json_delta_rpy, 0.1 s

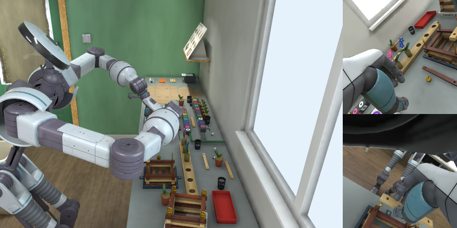R 566 -30 175, 0 0 -100, -100 1 0, 10, tips 21 42 154, 34 72 155, 9 73 154. L 594 287 178, 0 0 -100, -90 44 0, 36, tips 22 -30 153, 34 -86 155, 9 -87 154. Base. Camera 594 -1276 976, 6 90 -42, 100 -5 3

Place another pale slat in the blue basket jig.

{"right": {"position": {"x": 0.0, "y": 0.0, "z": -11.0}, "rotation": {"roll": 0.0, "pitch": 0.0, "yaw": -0.5}, "grip": 0.00}}
